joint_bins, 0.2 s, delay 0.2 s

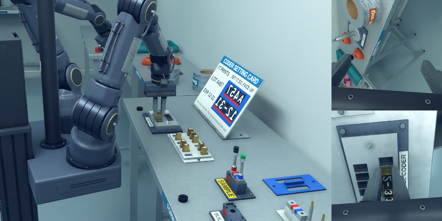R joints -40 30 -6 111 -17 52 -31, 357 -18 51, 0 0 -100, -98 21 0, 15. L joints 40 -27 18 127 -33 29 100, 348 409 208, 58 41 -71, -74 -11 -66, 110. Torso joints 479. Base. Camera -262 -1289 602, 42 83 -36, 90 -44 4

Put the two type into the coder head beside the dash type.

129 130 128 129 128 125 128 19 128 128 128 128 128 128 128 255 128 128 128 128
